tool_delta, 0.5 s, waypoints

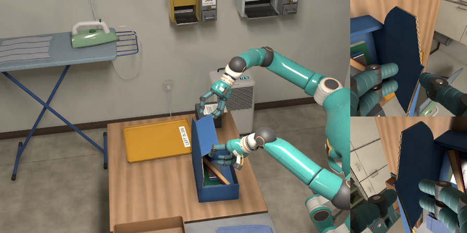R 79 1143 1494, -57 68 -47, 74 67 5, 26, tips 0 -23 145, 12 20 147, -12 21 147. L 102 1143 1228, -64 67 36, -74 -67 -6, 25, tips 0 21 146, 12 -21 146, -12 -21 146. Base. Camera 2197, -3 61 79, 100 4 0

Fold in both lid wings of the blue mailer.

R568493523458498520501t500500500i500500500m500499500 L565507524543497480501t500501500i500500500m500500500 B500500500
